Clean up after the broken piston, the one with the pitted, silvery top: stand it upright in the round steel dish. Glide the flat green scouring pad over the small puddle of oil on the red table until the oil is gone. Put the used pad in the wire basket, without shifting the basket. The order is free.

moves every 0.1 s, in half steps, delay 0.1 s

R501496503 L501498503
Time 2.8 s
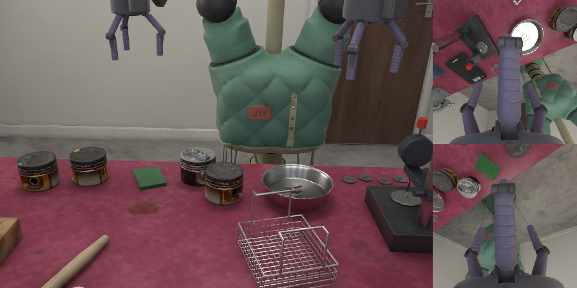C524 R452552484500600500400500505102e461449561 L561548432500600500400500505102e593465511

L492504507
L474512516
L449528528
R502498501 L425542540
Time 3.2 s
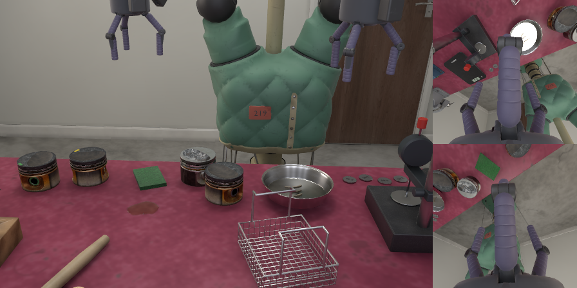C524 R452552484500600500400500505102e461449561 L557550433500600500400500505102e591465511

L407554548
L396560552
L391564553
L390564555
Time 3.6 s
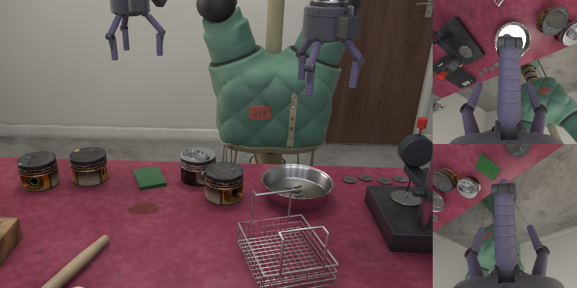C524 R452552484500600500400500505102e461450561 L541559440501600500400501505102e584466510

L389564557
L389564557
L390562555
L390564555
